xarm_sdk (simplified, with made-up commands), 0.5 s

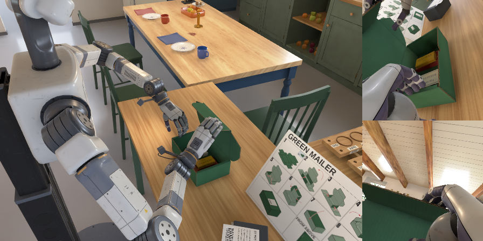R 544 -77 996, 79 54 -29, 34 1 94, 58, tips 16 12 125, 25 85 125, 5 85 124, -12 87 121, -26 86 108. L 467 114 868, 8 -15 -99, -40 90 -17, 60, tips 15 -10 125, 21 -85 126, 4 -84 125, -12 -85 122, -27 -87 109. Base. Camera 123 -854 1700, 29 75 -60, 93 -38 -2
right.set_servo_cartesian([544.2, -77.0, 995.6, 107.3, -9.8, 121.1])
right.set_gripper_position(517)
right.move_thumb(15.5, 11.6, 124.6)
right.move_index(25.1, 84.7, 124.5)
right.move_middle(4.8, 85.4, 124.4)
right.move_ring(-12.4, 87.4, 120.8)
right.move_little(-26.2, 86.1, 108.2)
left.set_servo_cartesian([467.4, 113.7, 867.9, -170.4, 0.7, -155.7])
left.set_gripper_position(530)
left.move_thumb(14.9, -9.6, 124.8)
left.move_index(20.8, -84.5, 125.8)
left.move_middle(4.4, -84.3, 125.0)
left.move_ring(-12.4, -84.9, 121.9)
left.move_little(-27.2, -86.6, 109.4)
base.move(0.0, 0.0, 0.0)

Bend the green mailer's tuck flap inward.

right.set_servo_cartesian([548.2, -76.9, 959.5, 110.9, -12.0, 120.3])
right.set_gripper_position(541)
right.move_thumb(15.2, 9.0, 124.9)
right.move_index(18.5, 84.1, 125.3)
right.move_middle(3.9, 85.2, 125.3)
right.move_ring(-12.4, 82.9, 121.6)
right.move_little(-27.9, 85.7, 110.1)
left.set_servo_cartesian([466.2, 114.5, 858.9, -172.1, 0.1, -155.8])
left.set_gripper_position(539)
left.move_thumb(15.0, -9.7, 124.9)
left.move_index(20.7, -84.7, 125.9)
left.move_middle(4.9, -86.2, 126.9)
left.move_ring(-12.3, -85.1, 121.9)
base.move(0.0, 0.1, 0.0)
